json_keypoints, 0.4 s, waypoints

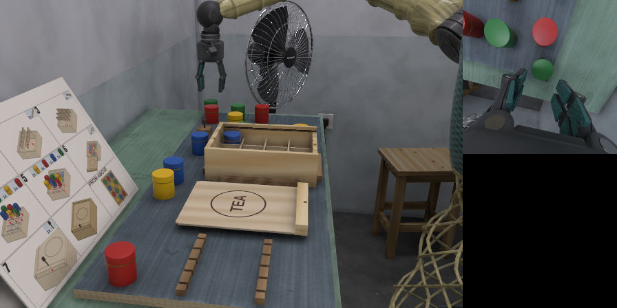R 694 -631 118, 0 0 -100, 95 -31 0, 57. Base. Camera 857 827 469, -14 -91 -38, -99 16 -1
{"arm": {"points": [693.3, -630.9, 237.9, 657.4, -618.8, 117.8, 730.3, -643.0, 118.1]}, "base": [0.0, 0.0, 0.000]}

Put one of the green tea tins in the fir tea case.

{"arm": {"points": [694.2, -630.6, 200.2, 658.3, -618.6, 80.0, 731.2, -642.8, 80.4]}}
